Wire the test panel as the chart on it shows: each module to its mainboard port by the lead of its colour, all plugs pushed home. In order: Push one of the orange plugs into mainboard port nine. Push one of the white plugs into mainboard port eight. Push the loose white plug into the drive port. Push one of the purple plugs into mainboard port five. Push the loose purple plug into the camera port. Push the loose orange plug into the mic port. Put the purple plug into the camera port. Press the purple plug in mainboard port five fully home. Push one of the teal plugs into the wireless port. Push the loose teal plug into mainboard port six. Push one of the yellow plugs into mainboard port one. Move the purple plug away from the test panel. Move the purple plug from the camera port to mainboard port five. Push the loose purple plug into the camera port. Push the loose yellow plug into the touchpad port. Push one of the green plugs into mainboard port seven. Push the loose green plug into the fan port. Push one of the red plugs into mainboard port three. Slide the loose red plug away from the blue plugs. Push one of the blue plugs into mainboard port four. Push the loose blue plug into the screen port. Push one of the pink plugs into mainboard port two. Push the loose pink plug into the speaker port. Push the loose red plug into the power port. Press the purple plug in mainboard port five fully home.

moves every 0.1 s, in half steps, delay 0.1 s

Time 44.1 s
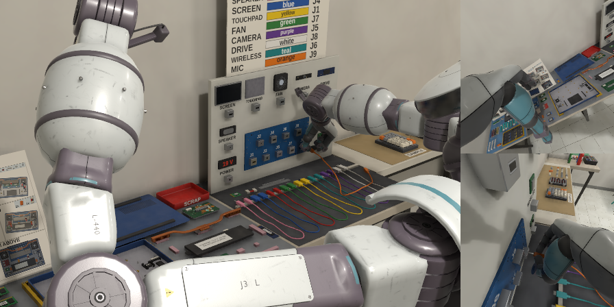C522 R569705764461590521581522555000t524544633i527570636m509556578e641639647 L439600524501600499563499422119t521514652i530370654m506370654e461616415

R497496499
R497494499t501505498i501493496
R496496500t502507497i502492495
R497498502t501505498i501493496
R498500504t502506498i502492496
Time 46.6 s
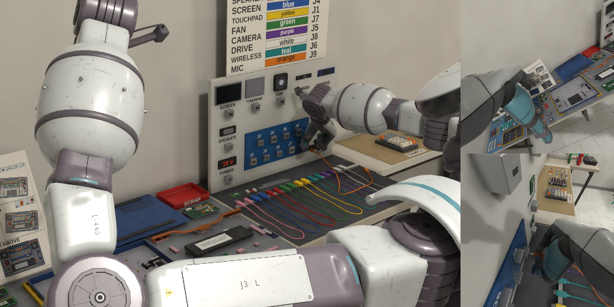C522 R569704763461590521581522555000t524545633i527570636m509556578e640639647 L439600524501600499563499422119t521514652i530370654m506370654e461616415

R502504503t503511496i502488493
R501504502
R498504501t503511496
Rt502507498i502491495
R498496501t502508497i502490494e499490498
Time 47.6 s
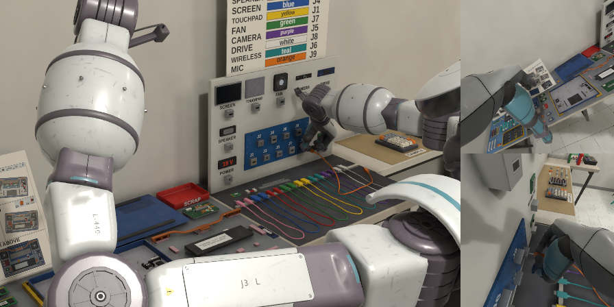C522 R569704764461590521581522555000t524546633i527570636m509556578e640638647 L440600525501600499563499422119t521514652i530370654m506370654e462616415

Rt503511495i502486491
R494494501
hold
hold
R497498502
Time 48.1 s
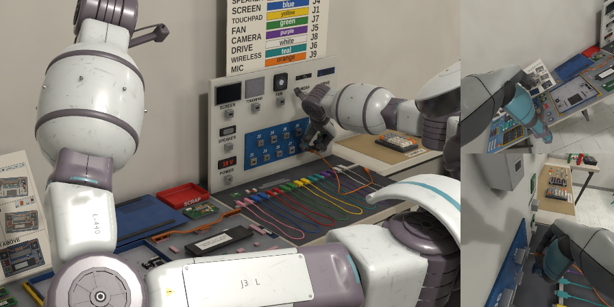C522 R569704764461590521581522555000t524546632i527570636m509556578e639638647 L439600524501600499563499422119t521514652i530370654m506370654e462616415

R498498501
R498500501
hold
R498500501
R498500501
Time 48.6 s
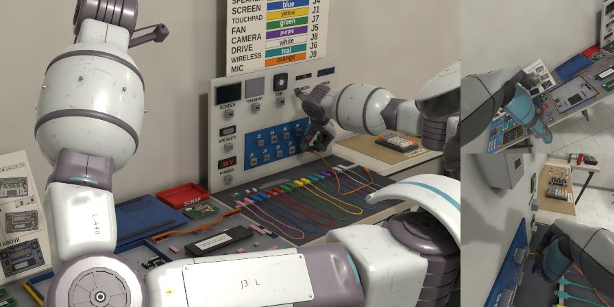C522 R569705764461590521581522555000t524546632i527570636m509556578e639638647 L439600524501600499563499423119t521514652i530370654m506370654e462616415

hold
R498500501
hold
R498498501
R497498502
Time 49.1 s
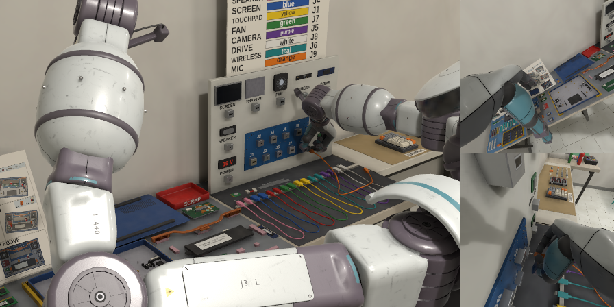C522 R569705764461590521581522555000t524546632i527570636m509556578e639638647 L439600525501600499563499422119t521514652i530370654m506370654e462616415

hold
hold
R497496502501498502500t503510496i503487492
R498494501502498503500t503509497i503488493
R497494499505500504500t503508497i502488493
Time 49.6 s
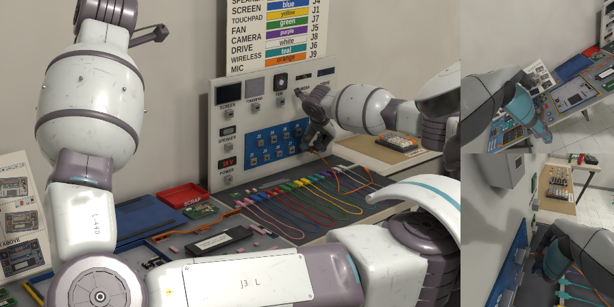C522 R569705764461589521580522555000t524546632i528570636m509556578e639638647 L439600525501600499563499422119t521514652i530370654m506370654e462616415

R496492500505500504500
R494490501505500504500t503507497
Ri502489493
R494494501504500502500
R492494502505498504500
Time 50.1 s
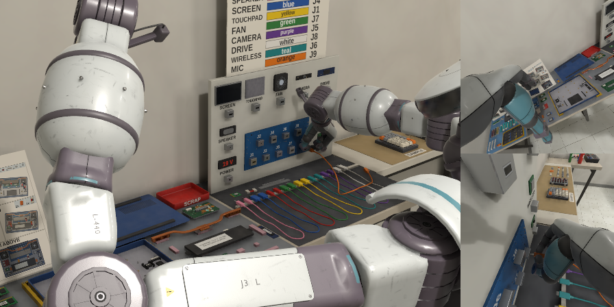C522 R568704764458587525580523556000t524545633i527571637m509556578e643639647 L440600525501600499563499422119t521514652i530370654m506370654e462616415

R492496502
R493496504
R491498505
hold
hold
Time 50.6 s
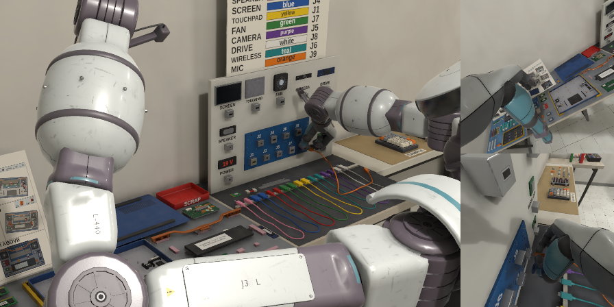C522 R567704765457587525579523557000t524546632i527571637m509556578e643639647 L440600524501600499563499422119t521514652i530370654m506370654e462616415

Rt502506498
hold
R496498500500500500500
Rt502508497i502486491m500500501
R494500501501502502500t503514494i504481487
R494502501501504502500t504517492i505479485
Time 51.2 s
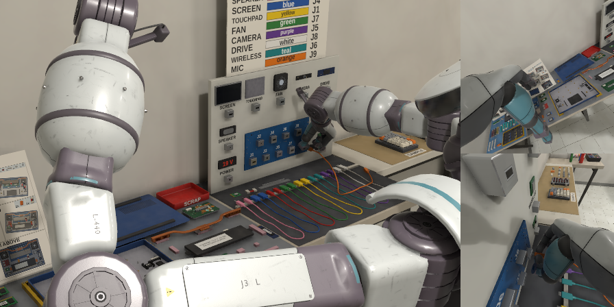C522 R567704765457587525579523556000t524545632i527571637m509556579e643639647 L440600525501600499563499422119t521514652i530370654m506370654e462616415

R495502503503500501500i505478485
R494502506503494501500
R495502508504494502500m500500499
R492504507506498506500
R490504506505506504500
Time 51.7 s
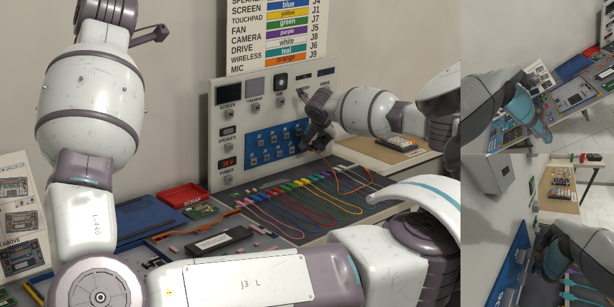C522 R567704765455585527579523558000t524546632i527571637m509556579e644640647 L440600524501600499563499422119t521514652i530370654m506370654e462616415

R488502507500514500500
R486500508492512495500t503518492i505479487
R487498510487502489500
R491498512489492493500
R493502511496486498500
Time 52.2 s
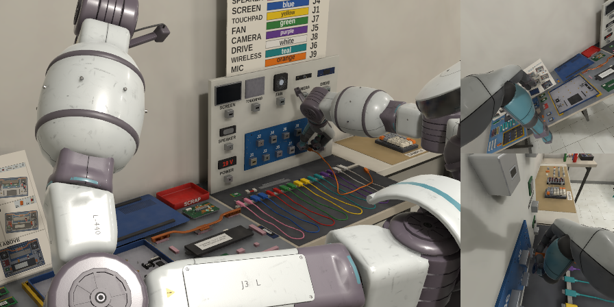C522 R566704766459588526582523552000t523547631i527571637m509556578e636639647 L440600524501600499563499422119t521514652i530370654m506370654e462616415

R494504509503492501500
R494504506506502506500
R492506507505504504500
R492504507
hold
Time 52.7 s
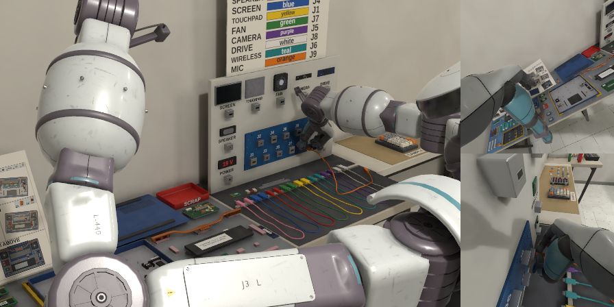C522 R566704767457586527581523555000t523547631i527571637m509556578e638640647 L440600524500600500563499422119t521514652i530370654m506370654e462616415

hold
R495502503t503513494i504483490
R498500501t501504498i501494497
R497500499t500499500i500501500
R497498499
